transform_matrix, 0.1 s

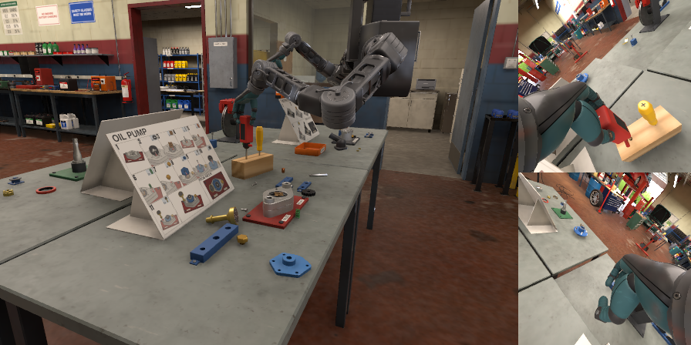R 441 -417 1208, 1 -1 -100, 100 2 1, 13, tips 17 27 107, 17 67 108, 6 43 74, -10 41 66. L 526 135 1046, 1 0 -100, -78 63 -1, 36, tips 14 -21 124, 20 -71 125, 4 -72 125, -12 -65 121. Base. Camera 397 1468 1237, 6 -96 -29, -100 -6 1
right matrix: -0.016 1.000 0.006 0.441 1.000 0.016 -0.005 -0.417 -0.005 0.006 -1.000 1.208; gripper: 0.013; thumb: 0.017 0.027 0.107; index: 0.017 0.067 0.108; middle: 0.006 0.043 0.074; ring: -0.010 0.041 0.066
left matrix: -0.626 -0.780 0.007 0.526 -0.780 0.626 -0.001 0.135 -0.004 -0.006 -1.000 1.046; gripper: 0.036; thumb: 0.014 -0.021 0.124; index: 0.020 -0.071 0.125; middle: 0.004 -0.072 0.125; ring: -0.012 -0.065 0.121
base: 0.000 0.000 0.000

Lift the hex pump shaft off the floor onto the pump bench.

right index: 0.017 0.066 0.108
left matrix: -0.626 -0.780 0.008 0.526 -0.780 0.626 0.000 0.135 -0.005 -0.006 -1.000 1.033; gripper: 0.021; thumb: 0.017 -0.060 0.109; index: 0.020 -0.047 0.117; middle: 0.005 -0.057 0.119; ring: -0.012 -0.065 0.122
